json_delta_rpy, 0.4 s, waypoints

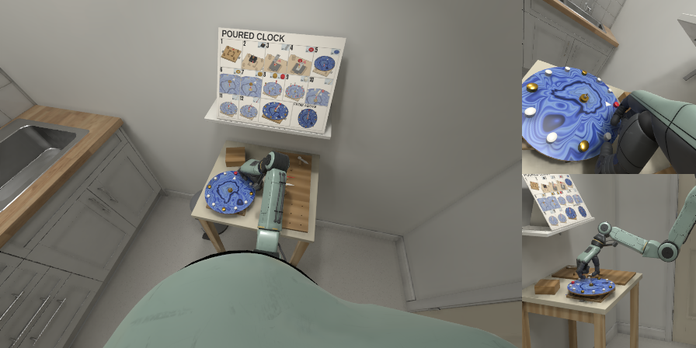R 624 -135 49, 0 0 -100, 87 50 0, 22, tips 22 29 128, 22 87 131, 8 53 89, -13 49 79. Base. Head -17 53. Camera 102 -22 822, 58 -18 -80, -30 -96 0

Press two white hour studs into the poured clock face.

{"arm": {"position": {"x": 17.7, "y": 0.0, "z": 29.0}, "rotation": {"roll": 0.6, "pitch": -1.6, "yaw": -10.0}, "grip": 0.18, "thumb": {"thumb_x": 0.2, "thumb_y": -0.5, "thumb_z": 0.1}, "index": {"index_x": -0.1, "index_y": -2.2, "index_z": -0.8}, "middle": {"middle_x": 0.0, "middle_y": 0.0, "middle_z": 0.1}, "ring": {"ring_x": 0.0, "ring_y": 0.0, "ring_z": 0.1}}, "base": {"forward": -0.1, "left": 0.0, "turn_left": 0.0}, "head": {"pan": 0.1, "tilt": 0.0}}
